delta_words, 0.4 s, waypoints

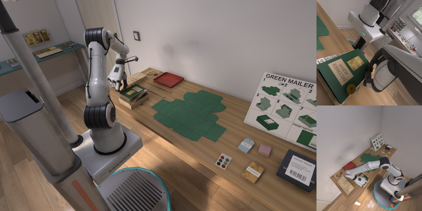R -324 660 1072, 0 100 0, -36 0 -93, 8, tips 24 46 154, 26 86 156, 9 64 89, -15 61 79, -31 60 72. Base. Camera 749, -6 60 80, 99 10 0

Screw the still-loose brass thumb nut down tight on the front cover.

R left 1 ccw 1 open 1t500499500i500501500m500500500r500500500l501500500
